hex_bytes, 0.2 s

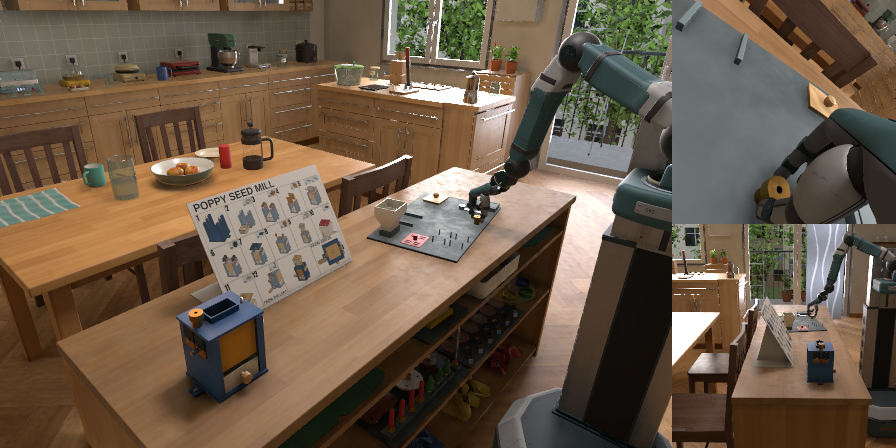R 482 638 1461, 2 100 1, -53 0 85, 11, tips 15 29 125, 15 65 126, 6 43 74. Base. Camera 1474, 0 42 91, 100 -1 0

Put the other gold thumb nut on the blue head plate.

800800800800800800FFF80086C7E980A79D7E98018007DF800800800
